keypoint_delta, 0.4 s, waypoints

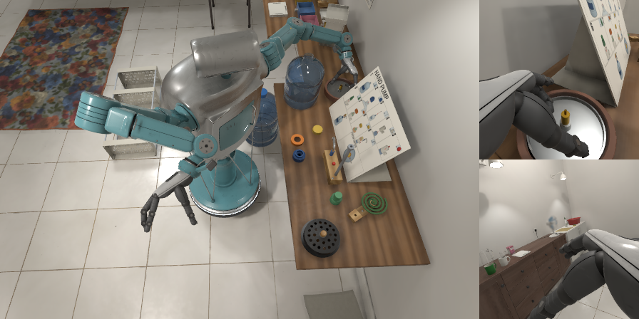R -198 727 240, 6 51 -86, -95 -24 -21, 96, tips 15 -12 123, 21 106 124, 4 106 125. L 495 1107 1083, -38 78 -50, -80 -1 60, 85, tips 19 6 124, 24 -127 113, 5 -62 104. Base. Camera 1153, -2 86 51, 100 3 0

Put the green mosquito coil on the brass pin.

R500500500500500500500500500 L501496500490497506508499494t500500500i500497497m500477509 B500500500
